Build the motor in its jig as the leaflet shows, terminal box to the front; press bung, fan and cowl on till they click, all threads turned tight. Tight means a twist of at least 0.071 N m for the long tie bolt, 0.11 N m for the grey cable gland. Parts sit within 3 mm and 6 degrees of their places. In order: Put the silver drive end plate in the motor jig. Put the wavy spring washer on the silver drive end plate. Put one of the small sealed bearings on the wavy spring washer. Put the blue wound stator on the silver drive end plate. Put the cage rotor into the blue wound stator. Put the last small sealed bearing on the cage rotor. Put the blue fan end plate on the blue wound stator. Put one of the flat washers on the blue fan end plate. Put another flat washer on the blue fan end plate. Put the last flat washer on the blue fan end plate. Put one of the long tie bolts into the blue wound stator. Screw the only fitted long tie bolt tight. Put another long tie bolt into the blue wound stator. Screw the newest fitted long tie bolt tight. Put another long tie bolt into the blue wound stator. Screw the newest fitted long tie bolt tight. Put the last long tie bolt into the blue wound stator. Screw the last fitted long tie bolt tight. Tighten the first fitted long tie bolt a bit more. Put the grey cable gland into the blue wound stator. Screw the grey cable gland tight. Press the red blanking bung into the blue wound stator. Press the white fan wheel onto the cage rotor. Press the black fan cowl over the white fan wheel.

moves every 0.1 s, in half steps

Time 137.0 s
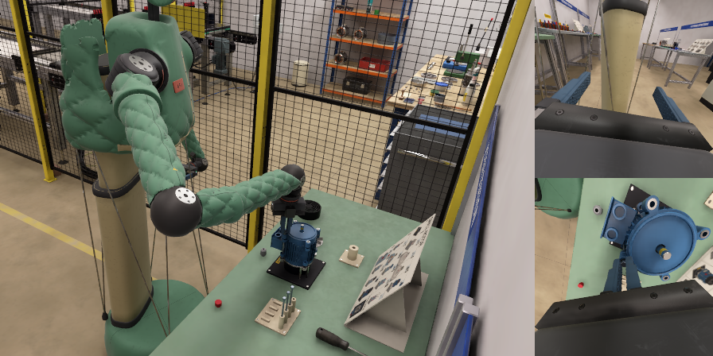C528 R529713550499600501599500514009e454633452 L395758717449496414414511551110e368653799

R499498497
R499498497498500499510
R499498497498498499509
hold
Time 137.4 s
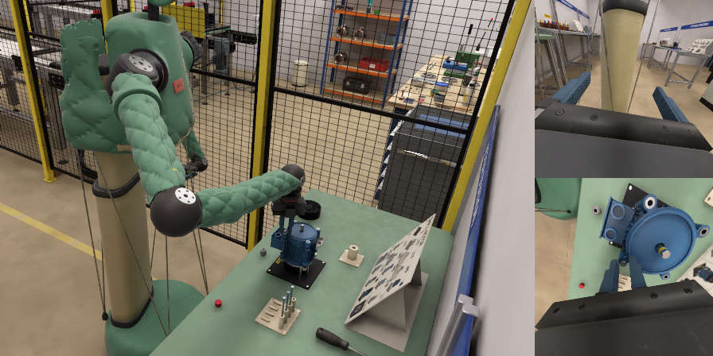C528 R529713550500600500599500513018e454633452 L395758717449496414415511551110e368653799

R496498499500470500500
R496498499500426500500e511484499
R498498499502398501500
R498498499502390501500e515474499
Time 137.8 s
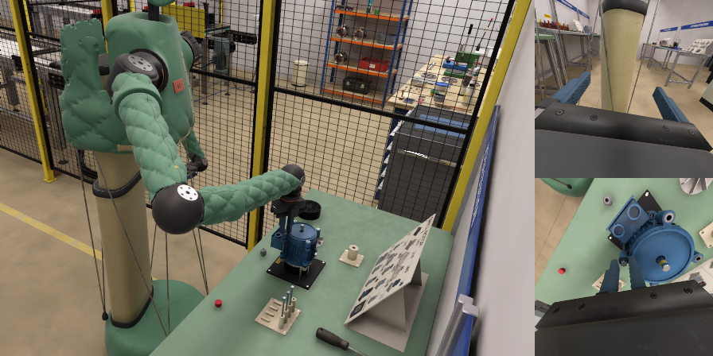C528 R529713550499600500583501555018e455631452 L395758717449496414415511551110e367653799

R498496499500388500500
R498496499500384500500
R498496499500384500500
R496498499502388501500e513478500
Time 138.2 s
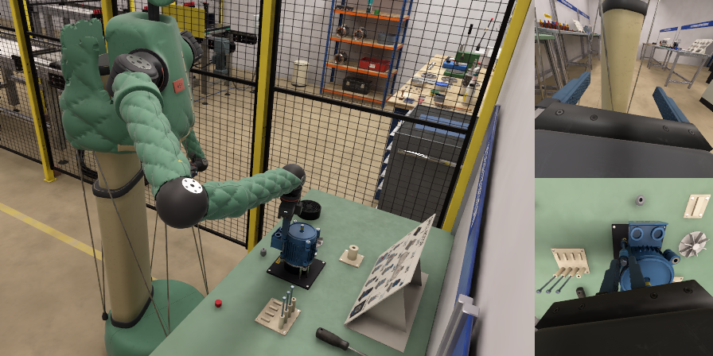C528 R529713550499600499516501599018e457626451 L395758717449496414415511551110e367653799

R498496499503386499500
R499496497501386498500
R498498499500386500500e516480503
R496498499500386500500
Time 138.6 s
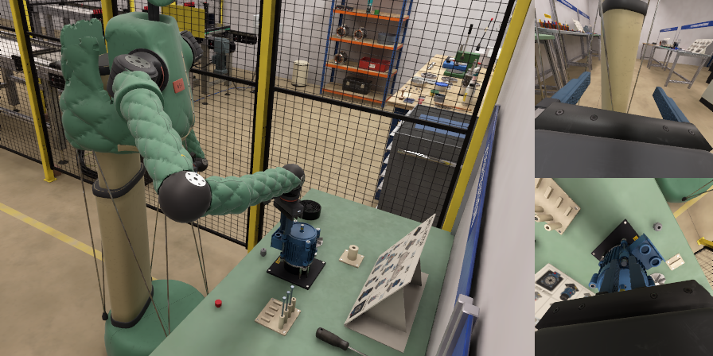C528 R529713550500600500437500578018e460622451 L395758717449496414415511551110e367653799

R499496497500388500500e514478502
R499498497500386500500
R498498499500386500500e516476503
R496498499500386500500
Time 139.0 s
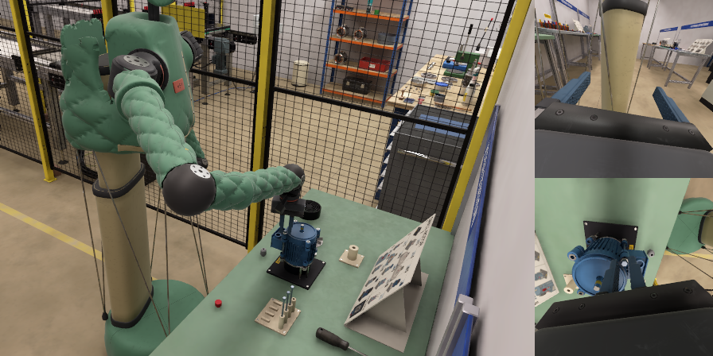C528 R529713549500600499400500507018e462617451 L395758717449496414415511551110e367653799

R498496499502386501500
R498498499502386501500e515478505
R498498499500386500500
R498496499500384500500
